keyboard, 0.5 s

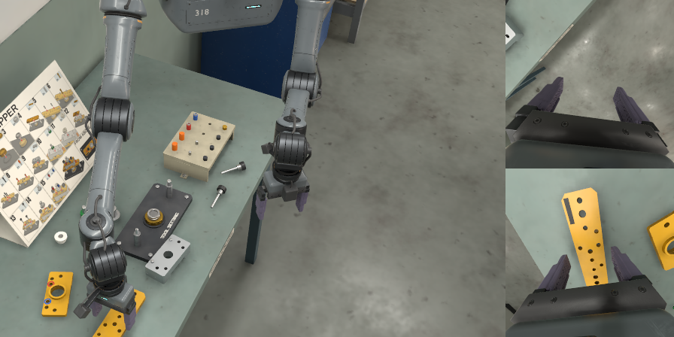R -204 1410 869, 1 100 0, -92 1 38, 76. L 177 1287 1119, 0 100 0, 95 0 31, 94. Base. Camera 1461, 6 72 70, 100 -8 0

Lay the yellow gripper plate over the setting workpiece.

R> d1 f27 w1
